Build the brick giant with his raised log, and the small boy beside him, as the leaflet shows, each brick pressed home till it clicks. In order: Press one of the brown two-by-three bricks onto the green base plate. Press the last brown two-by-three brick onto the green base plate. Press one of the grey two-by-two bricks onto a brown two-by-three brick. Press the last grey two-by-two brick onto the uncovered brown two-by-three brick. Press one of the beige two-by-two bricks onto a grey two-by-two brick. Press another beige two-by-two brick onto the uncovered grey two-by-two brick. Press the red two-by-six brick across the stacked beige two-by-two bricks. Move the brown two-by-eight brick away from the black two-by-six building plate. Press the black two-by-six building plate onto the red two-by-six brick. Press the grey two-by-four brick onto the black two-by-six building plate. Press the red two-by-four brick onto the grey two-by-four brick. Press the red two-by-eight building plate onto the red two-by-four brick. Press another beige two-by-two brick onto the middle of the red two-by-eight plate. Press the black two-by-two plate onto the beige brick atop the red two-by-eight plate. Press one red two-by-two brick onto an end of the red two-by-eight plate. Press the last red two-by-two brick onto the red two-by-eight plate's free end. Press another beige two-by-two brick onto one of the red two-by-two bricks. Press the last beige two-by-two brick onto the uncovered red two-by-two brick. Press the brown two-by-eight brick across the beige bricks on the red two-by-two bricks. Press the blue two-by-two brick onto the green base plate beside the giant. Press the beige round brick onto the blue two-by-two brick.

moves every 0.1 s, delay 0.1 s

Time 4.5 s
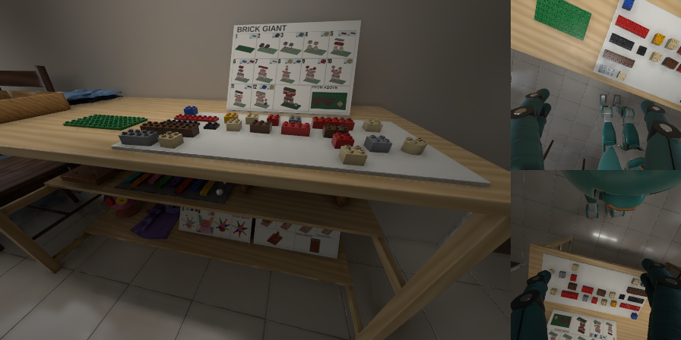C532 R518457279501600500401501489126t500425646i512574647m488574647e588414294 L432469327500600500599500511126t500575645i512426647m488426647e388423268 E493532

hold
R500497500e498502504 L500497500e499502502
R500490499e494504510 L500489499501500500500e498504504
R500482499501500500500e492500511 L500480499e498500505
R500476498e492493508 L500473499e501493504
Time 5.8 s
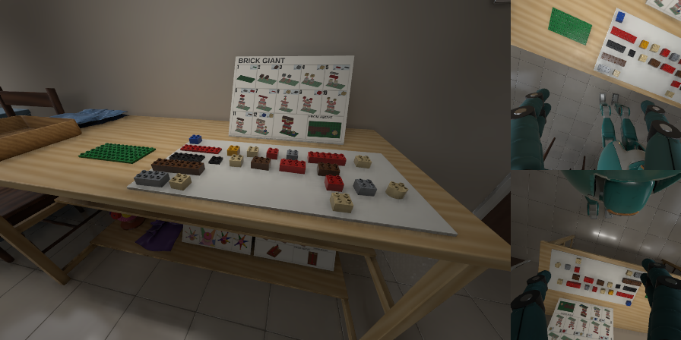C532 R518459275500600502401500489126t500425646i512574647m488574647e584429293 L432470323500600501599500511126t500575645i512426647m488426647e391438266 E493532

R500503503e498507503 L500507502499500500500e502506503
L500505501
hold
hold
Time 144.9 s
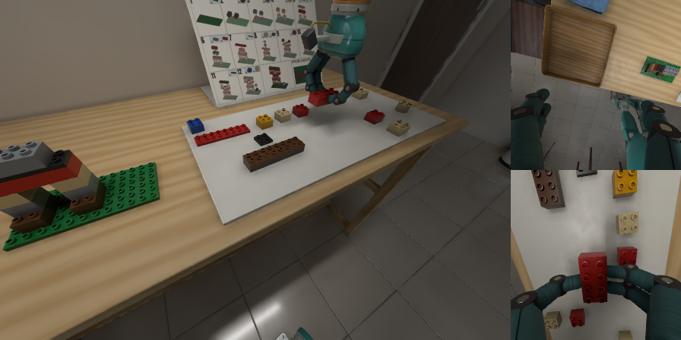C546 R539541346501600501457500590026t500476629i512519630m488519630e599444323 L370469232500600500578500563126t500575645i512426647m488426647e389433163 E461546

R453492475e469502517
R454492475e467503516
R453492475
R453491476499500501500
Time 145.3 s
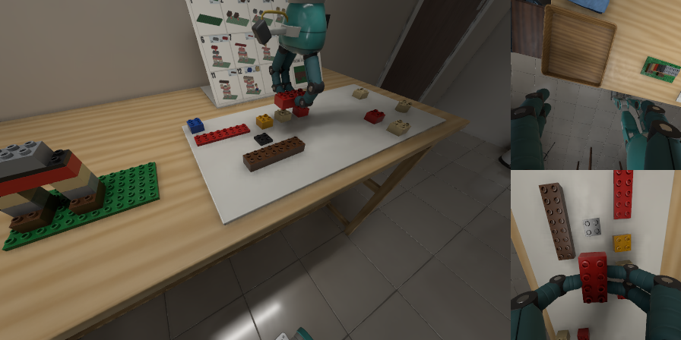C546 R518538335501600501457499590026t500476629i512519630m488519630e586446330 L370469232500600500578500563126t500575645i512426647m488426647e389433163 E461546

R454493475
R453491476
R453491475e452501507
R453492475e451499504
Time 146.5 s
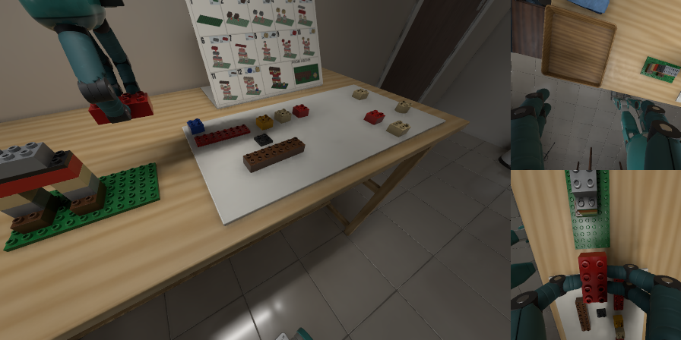C546 R456527303501600500457500590026t500476629i512519630m488519630e525449331 L370470232500600500578500563126t500575645i512426647m488426647e389433163 E461546

R453496475e456504475
R455499476e459506472
R461500479e465506473
R469503483e472507477
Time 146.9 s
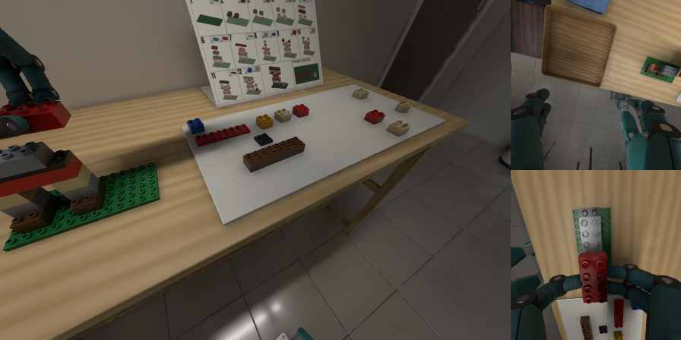C546 R436525292501600500457501590026t500476629i512519630m488519630e505451320 L370469232500600500578500563126t500575645i512426647m488426647e389433163 E461546

R479507489
R488507495
R495506498
hold
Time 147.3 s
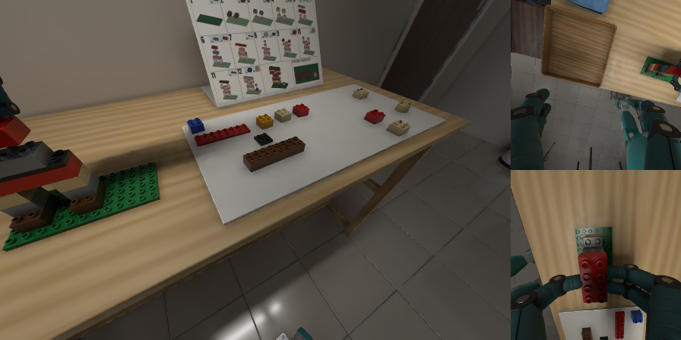C546 R428528288500600500457500590026t500476629i512519630m488519630e496454312 L370469232500600500578500563126t500575645i512426647m488426647e389433163 E461546

hold
hold
R501502501500499499500
R501505501500499498500
R501506500
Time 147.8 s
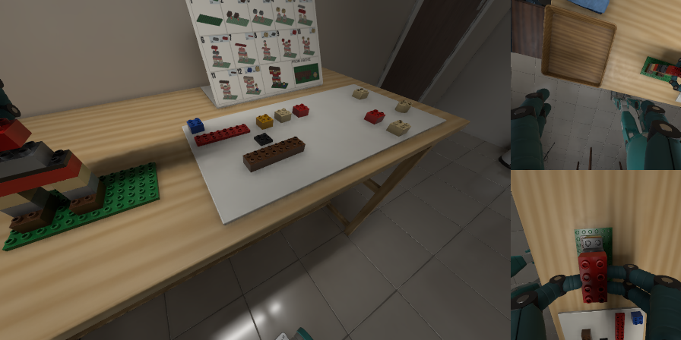C546 R428529288501600500456501590026t500476629i512519630m488519630e496455312 L370469232500600500578500563126t500575645i512426647m488426647e389433163 E461546

R501505500
R500504500
hold
hold
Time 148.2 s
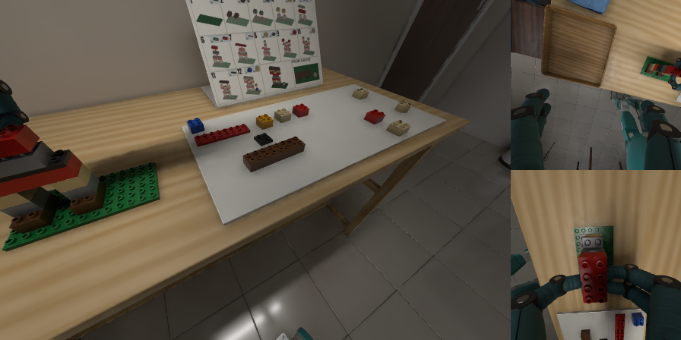C546 R428531288502600500456501590026t500476629i512519630m488519630e496455311 L370469232500600500578500563126t500575645i512426647m488426647e389433163 E461546

hold
R501506500
R501510501
R501513501
R502515501500500499500
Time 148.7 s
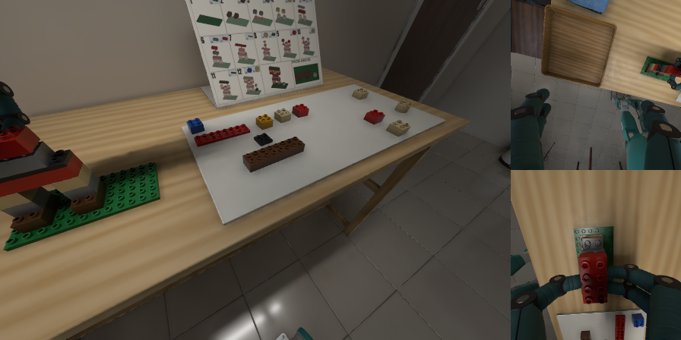C546 R428531288501600500456501590026t500476629i512519629m488519630e496456312 L370469232500600500578500563126t500575645i512426647m488426647e389433163 E461546

R502514501
R502512501
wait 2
R501505501t500509497i500493498m500492498
R501499500t500500501i500499500m500499500
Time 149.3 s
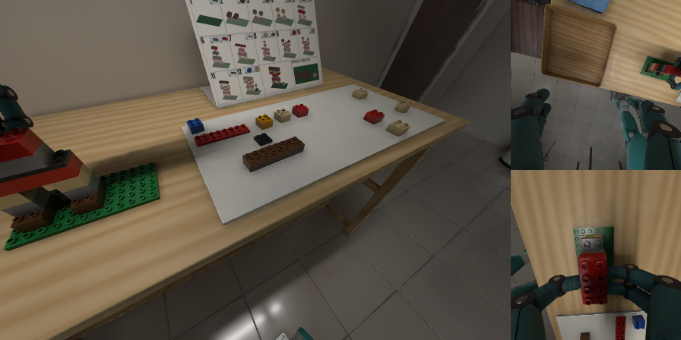C546 R428532289501600500456501590026t500476628i512519629m488519629e496457312 L370470232500600500578500563126t500575645i512426647m488426647e389433163 E461546

R500498500t500498500i500501500m500501500
R500497500t500497500i500503500m500503500
R500490499t500497500i500504500m500504500
R501483501t500496499i500507500m500507500
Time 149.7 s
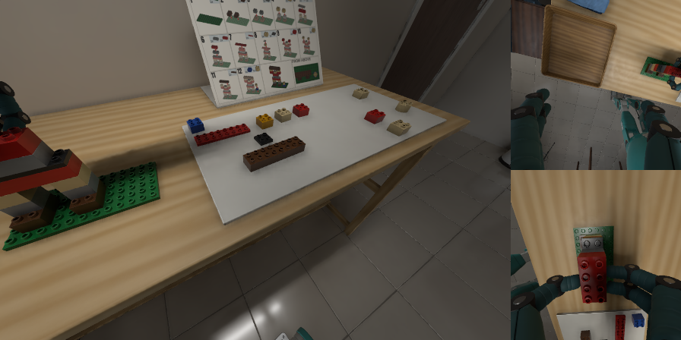C546 R428531288502600500456501590031t500473629i512520629m488520630e496456311 L370469232500600500578500563126t500575645i512426647m488426647e389433163 E461546

R508478506t500498500e509483507
R516477513t500500501i500504501m500504501
R525484522i500502501
R534497528
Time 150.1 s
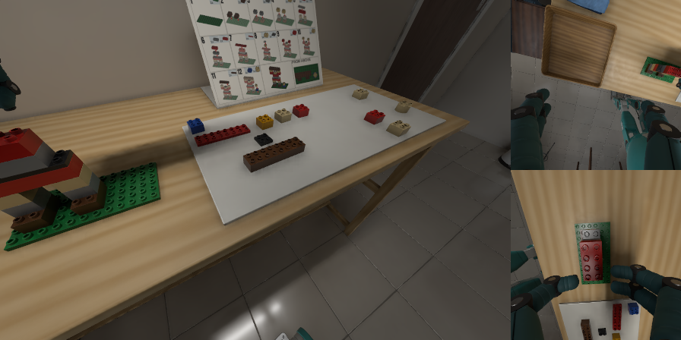C546 R432522291502600500456501590040t500470629i512527630m488527630e500450315 L370469232500600500578500563126t500575645i512426647m488426647e389433163 E461546

R536506531m500501500
R536511531500499500500e536500524
R535516530e535502521
R534519529500500500500e535506518
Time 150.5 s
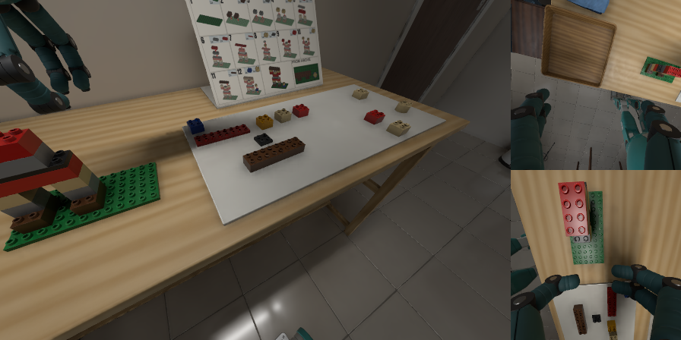C546 R449524306501600500455500590040t500471629i512527630m488528631e519449328 L370469232500600500578500563126t500575645i512426647m488426647e389433163 E461546

R534520530e535507515
R534520530e534507513
R534521529500500500500e534508511
R534521528e534507509
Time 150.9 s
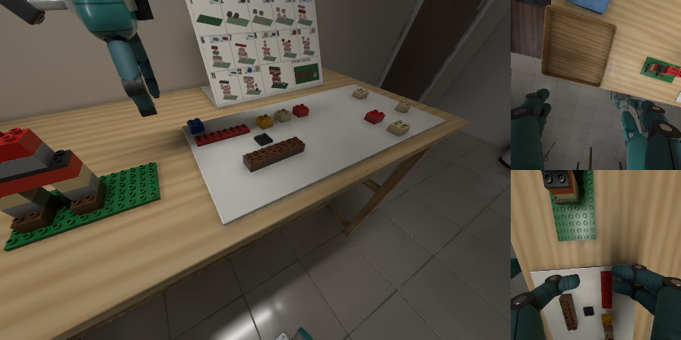C546 R464533318501600500456500590040t500471629i512527630m488528631e534453334 L370469232500600500578500563126t500575645i512426647m488426647e389433163 E461546

R533520529
R533521528500500500500
R527521524
R520520517
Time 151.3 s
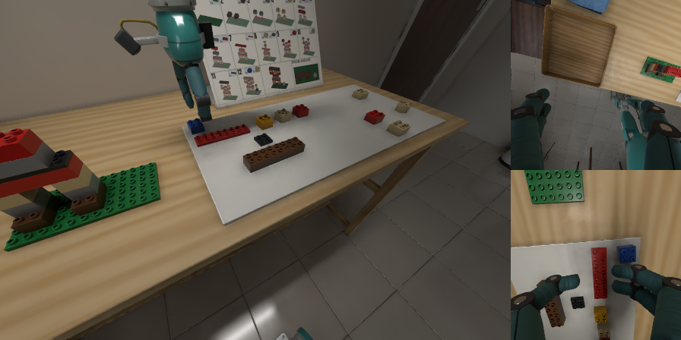C546 R477541329501600500456500590040t500471629i512527630m488528631e545455337 L370470232500600500578500563126t500575645i512426647m488426647e389433163 E461546

R511517509
R504514504
R501508501
hold
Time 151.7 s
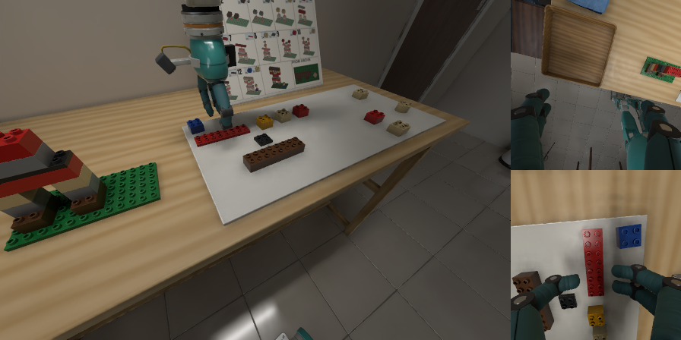C546 R483549334501600500456500590040t500471629i512527630m488528631e550459337 L370470232500600500578500563126t500575645i512426647m488426647e389433163 E461546

R500500500
hold
hold
R501511500
R501521499500500501500
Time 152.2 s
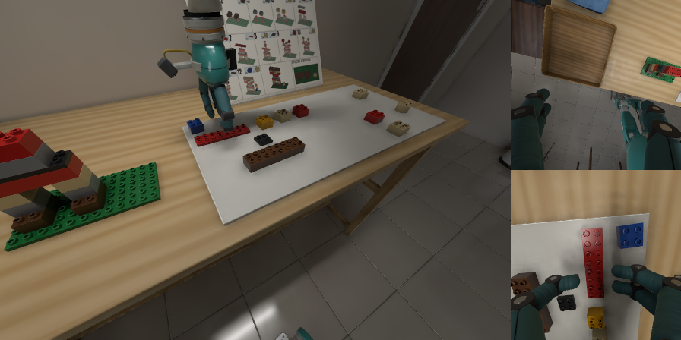C546 R483550334500600500456500590040t500471629i512527630m488528631e550459337 L370470232500600500578500563126t500575645i512426647m488426647e389433163 E461546

R501522499e496509500
R501515500
R500509500501500500500
R500505500
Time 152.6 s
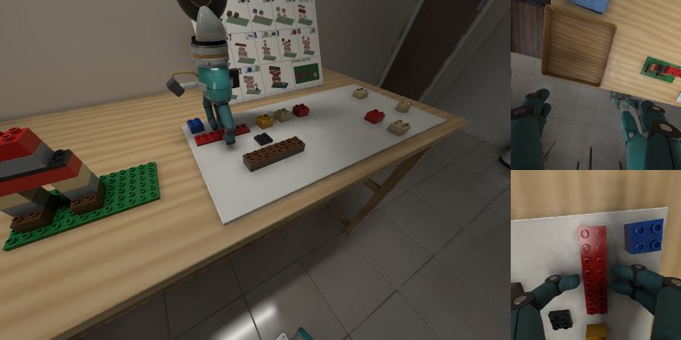C546 R483558334500600501456499590040t500471629i512527630m488528631e548463337 L370469232500600500578500563126t500575645i512426647m488426647e389433163 E461546

hold
R500502500
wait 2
Rt500505500i500495500m500495500
hold
